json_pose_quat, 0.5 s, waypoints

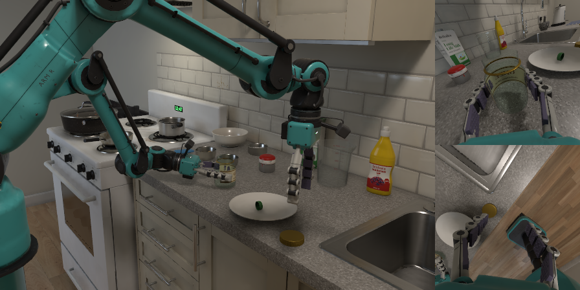R 641 -338 169, 0 0 -100, -91 -41 0, 85. L 789 106 51, 70 -70 -17, -71 -70 0, 68. Camera -9 -889 507, 58 77 -27, 80 -60 0
{"right": {"position": [0.641, -0.338, 0.169], "rotation": [0.002, -0.840, 0.543, 0.001], "gripper": 0.085}, "left": {"position": [0.789, 0.106, 0.051], "rotation": [0.246, 0.705, -0.295, 0.596], "gripper": 0.068}}

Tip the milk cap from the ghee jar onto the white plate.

{"right": {"position": [0.640, -0.338, 0.170]}, "left": {"position": [0.789, 0.105, 0.045], "rotation": [0.246, 0.706, -0.294, 0.595], "gripper": 0.107}}
